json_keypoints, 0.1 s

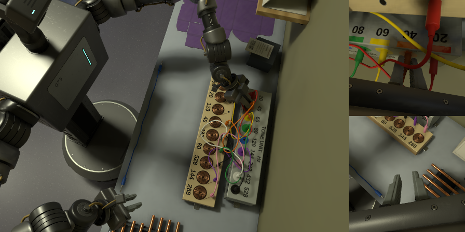R 489 -282 218, 42 47 -78, 86 -48 17, 23. L 723 257 96, 76 -7 -65, 9 100 0, 13. Base. Camera 628 -290 1138, -15 33 -93, 91 41 0
{"right": {"points": [439.3, -338.4, 311.6, 470.9, -271.5, 214.7, 507.4, -292.0, 221.8]}, "left": {"points": [632.6, 265.2, 174.4, 724.8, 273.4, 96.3, 722.0, 241.0, 96.3]}, "base": [0.0, 0.0, 0.000]}

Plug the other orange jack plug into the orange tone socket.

{"right": {"points": [441.7, -338.5, 310.6, 473.1, -271.6, 213.6, 509.7, -292.1, 220.6]}, "left": {"points": [635.5, 265.3, 165.7, 725.0, 266.3, 85.2, 723.1, 246.3, 85.3]}, "base": [0.1, 0.0, 0.000]}
